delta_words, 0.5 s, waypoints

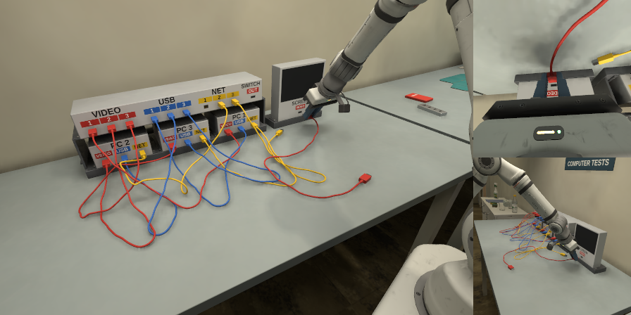R 238 360 845, -24 83 50, -90 0 -44, 18. Camera 412, -2 53 85, 100 5 0

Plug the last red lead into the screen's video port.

R left 8 away 15 close 18
